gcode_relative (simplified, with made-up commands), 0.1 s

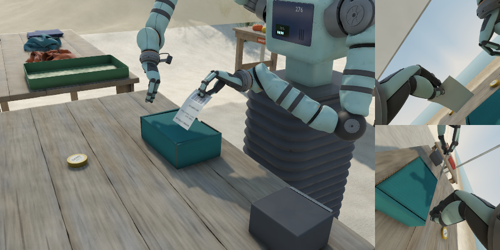R 578 -82 133, 26 2 -97, 18 98 7, 0, tips 11 34 104, 19 40 105, 3 42 105. L 491 101 190, 82 7 -57, -57 -4 -82, 0, tips 13 -37 104, 17 -45 105, 3 -45 105. Base. Camera 951 876 505, -43 -80 -41, -88 47 1

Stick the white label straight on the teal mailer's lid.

T1 G91 G1 X0.0 Y0.0 Z0.0 A0.0 B0.0 C0.0 S0.1
T2 G91 G1 X3.2 Y-21.2 Z-0.2
